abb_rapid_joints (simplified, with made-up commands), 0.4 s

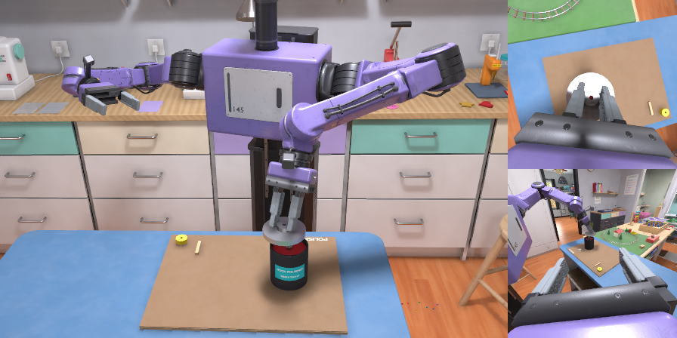R joints 116 133 75 131 0 -83 122, 322 -320 294, 39 91 -12, 91 -37 18, 94. L joints 130 52 50 119 64 68 43, 533 199 167, 47 -5 -88, -10 -100 0, 29. Torso joints 708. Camera 1386 466 773, -82 -32 -47, -35 94 -3
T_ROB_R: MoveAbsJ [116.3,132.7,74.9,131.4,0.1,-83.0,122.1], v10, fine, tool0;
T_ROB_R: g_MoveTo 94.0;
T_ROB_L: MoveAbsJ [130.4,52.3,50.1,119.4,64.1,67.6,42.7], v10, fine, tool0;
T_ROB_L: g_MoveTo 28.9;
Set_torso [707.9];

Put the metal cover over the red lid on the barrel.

T_ROB_L: MoveAbsJ [131.5,54.5,49.0,121.1,63.7,68.4,42.3], v30, fine, tool0;
T_ROB_L: g_MoveTo 0.2;
